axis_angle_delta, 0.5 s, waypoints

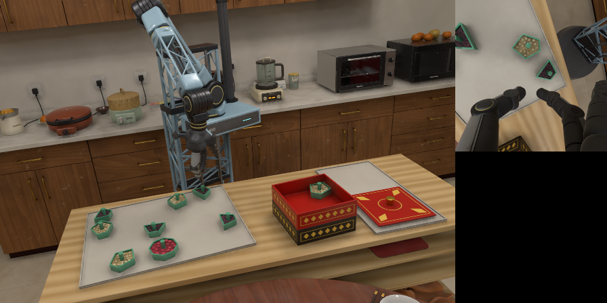R 485 -296 159, -13 -3 -99, -68 73 7, 20, tips 0 -23 176, 30 122 160, 0 21 178, -30 125 157. Base. Camera 1674 -870 782, -79 47 -39, 54 84 -9

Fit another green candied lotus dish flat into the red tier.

position: -7.1 -7.2 -5.4; rotation: -0.47 0.26 0.84 3.8; gripper: 2.0; thumb: 0.0 0.0 0.0; index: 0.0 0.4 -0.4; middle: 0.0 0.0 0.0; ring: 0.0 0.0 0.0
base: 0.0 0.0 0.0
